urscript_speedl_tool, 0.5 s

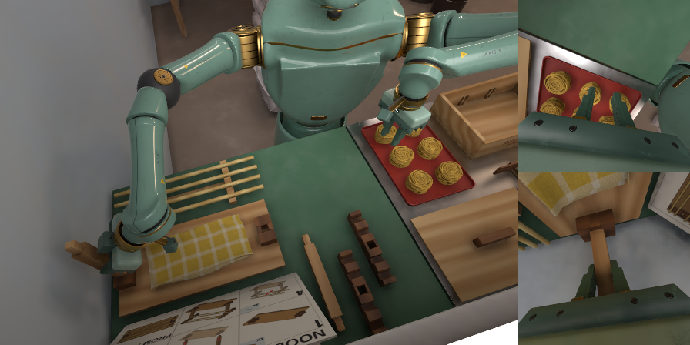R -389 605 166, -71 68 -20, 27 0 -96, 25. L 299 613 482, -1 100 -2, -42 1 91, 30. Base. Camera 731, -7 84 53, 100 9 0

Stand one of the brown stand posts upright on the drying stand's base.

speedl(in_tool([0.006, -0.001, 0.008, -0.01, 0.00, 0.01]), a=5) # right
rq_move(138) # right
speedl(in_tool([0.000, 0.000, 0.000, 0.00, 0.00, 0.00]), a=5) # left
rq_move(184) # left
set_base([0.000, 0.000, 0.000])
